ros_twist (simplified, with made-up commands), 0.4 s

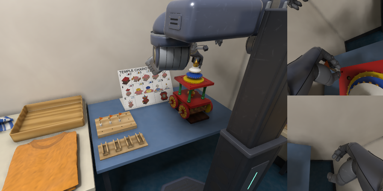R 513 -420 402, -1 0 -100, 87 -50 -1, 42, tips 15 18 124, 23 76 125, 6 75 125, -10 40 66, -21 39 60. L 488 -244 247, 0 1 -100, -33 94 1, 4, tips 15 -35 124, 24 -53 126, 6 -56 125, -10 -43 56, -22 -42 51. Base. Camera -343 458 625, 82 -30 -49, -35 -94 -2

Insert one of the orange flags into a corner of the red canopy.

right_twist: {linear: {x: 0.000, y: 0.000, z: 0.000}, angular: {x: 0.00, y: 0.00, z: 0.00}}
right_gripper: {position: 0.042}
right_thumb: {thumb_x: 0.000, thumb_y: 0.000, thumb_z: 0.000}
right_index: {index_x: 0.000, index_y: 0.000, index_z: 0.000}
right_middle: {middle_x: 0.000, middle_y: 0.000, middle_z: 0.000}
right_ring: {ring_x: 0.000, ring_y: 0.000, ring_z: 0.000}
right_little: {little_x: 0.000, little_y: 0.000, little_z: 0.000}
left_twist: {linear: {x: -0.001, y: -0.003, z: -0.018}, angular: {x: 0.01, y: -0.02, z: -0.03}}
left_gripper: {position: 0.000}
left_thumb: {thumb_x: 0.000, thumb_y: 0.000, thumb_z: 0.000}
left_index: {index_x: 0.000, index_y: 0.000, index_z: 0.000}
left_middle: {middle_x: 0.000, middle_y: 0.000, middle_z: 0.000}
left_ring: {ring_x: 0.000, ring_y: 0.000, ring_z: 0.000}
left_little: {little_x: 0.000, little_y: 0.000, little_z: 0.000}
cmd_vel: {linear: {x: 0.000, y: 0.000}, angular: {z: 0.000}}
